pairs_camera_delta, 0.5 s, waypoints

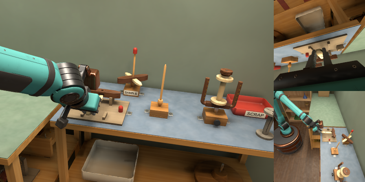R -162 68 758, 7 39 92, -98 -15 14, 21. Camera 453, 8 -90 -43

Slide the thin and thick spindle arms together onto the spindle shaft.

position x=+16 y=-42 z=+89 rotation rx=+0.5 ry=-2.9 rz=-1.4 grip=-21
